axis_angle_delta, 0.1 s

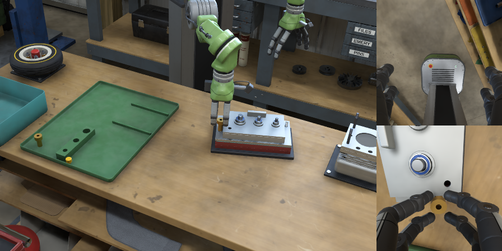R 570 -396 94, 0 0 -100, 77 -64 0, 14, tips 18 -16 146, 18 15 146, -18 15 146, -18 -14 146. L 385 46 135, 0 0 -100, 0 -100 0, 126, tips 18 74 147, 18 -74 147, -18 -74 147, -18 74 147. Base. Camera 1545 -1162 984, -67 44 -60, 54 84 2

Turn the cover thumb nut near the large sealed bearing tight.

right position: 0.1 0.0 0.1; rotation: 0.01 0.01 1.00 7.0; gripper: 1.7; thumb: 0.0 -0.1 0.0; index: 0.0 0.2 0.1; middle: 0.0 0.1 0.0; ring: 0.0 -0.1 0.0
left position: 0.0 0.0 0.0
base: 0.0 0.0 0.0
